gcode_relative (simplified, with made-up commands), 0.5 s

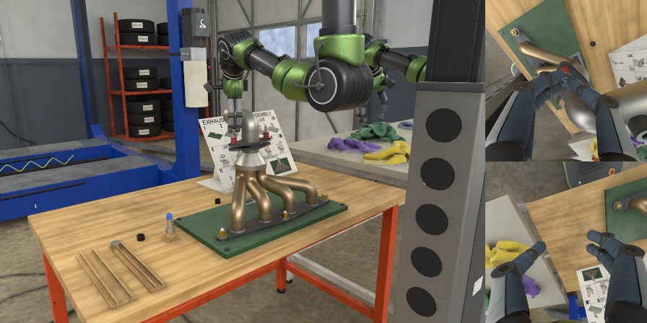R 290 -299 282, 0 0 -100, 18 98 0, 62, tips 0 -40 145, 12 39 146, -12 39 147. L 443 180 287, 3 -1 -100, 87 -50 3, 6, tips 0 11 146, 12 -12 148, -12 -13 147. Base. Camera -403 813 453, 76 -60 -25, -62 -78 -1

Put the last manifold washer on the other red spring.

T1 G91 G1 X0.0 Y0.0 Z0.0 A0.0 B0.0 C0.0 S62.4
T2 G91 G1 X2.8 Y31.8 Z13.6 A0.0 B0.5 C2.5 S42.6
T2 M100 (thumb) 0.0 25.5 2.4
T2 M100 (index) 0.0 -25.1 1.3
T2 M100 (middle) 0.0 -21.0 1.5
